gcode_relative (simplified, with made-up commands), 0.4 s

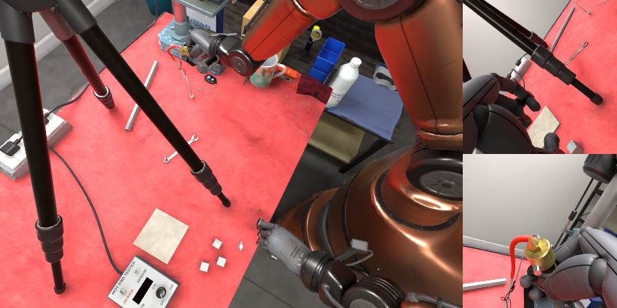R -37 -766 981, 18 -54 -82, -52 -76 39, 0, tips 11 46 100, 17 32 101, 4 27 97, -8 37 47. L 263 -357 939, -3 -24 -97, 16 96 -24, 18, tips 14 -18 90, 14 -61 92, 5 -36 62, -9 -34 55. Camera 358 -435 1466, -38 -15 -91, -49 87 6

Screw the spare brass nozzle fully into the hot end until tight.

T1 G91 G1 X-8.4 Y-3.4 Z-45.3 A-1.3 B9.0 C-2.0 S0.0
T2 G91 G1 X0.0 Y0.0 Z0.0 A0.0 B0.0 C0.0 S18.7
